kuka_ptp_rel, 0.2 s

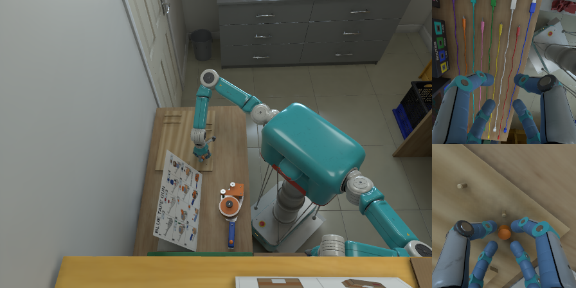R joints 67 100 -92 124 87 -59 1, 318 -447 30, -1 1 -100, 79 61 0, 30, tips 0 -22 123, 22 0 123, 0 21 123, -21 0 123. L joints 93 87 -63 114 -66 102 -28, 381 341 296, 0 0 -100, 19 -98 0, 40, tips 0 27 123, 27 0 123, 0 -27 123, -27 0 123. Torso joints 405. Camera 773 310 1476, -33 -44 -83, -75 66 -5

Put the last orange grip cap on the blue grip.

R: PTP_REL {A1 -0.74, A2 -0.80, A3 -0.32, A4 -0.46, A5 -0.90, A6 0.81, A7 0.47}
R: GRIP(30.5)
